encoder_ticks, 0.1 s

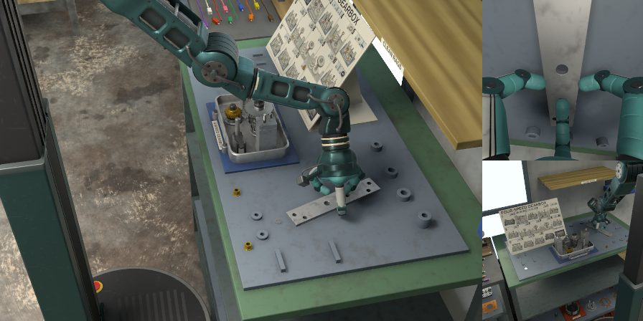R joints 13 37 37 -39 -70 -76, 565 -167 877, 15 4 -99, 19 98 7, 33, tips 0 -33 141, 27 16 139, -10 5 129. Torso joints 829. Base. Camera 151 -1169 1941, 14 73 -66, 98 -19 -1
2195,2472,2471,1610,1247,1178,33,0,-33,141,27,16,139,-10,5,129,829,0,0,2048

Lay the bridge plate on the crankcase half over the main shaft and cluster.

2196,2476,2455,1614,1256,1181,14,0,-12,126,0,1,120,-3,2,125,829,0,0,2048
